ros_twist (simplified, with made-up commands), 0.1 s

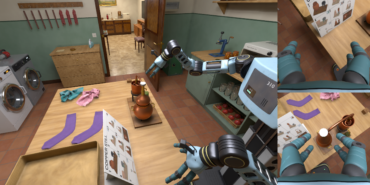R 635 -284 468, 57 -18 -80, -31 -95 -1, 62, tips 18 -40 131, 19 39 131, -19 37 131, -19 -38 131. L 551 280 343, 56 -22 -80, -35 -94 1, 112, tips 19 74 127, 19 -73 127, -19 -73 127, -19 73 127. Base. Camera 671 550 867, 5 -82 -57, -100 -5 -2

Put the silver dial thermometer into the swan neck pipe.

finished: true
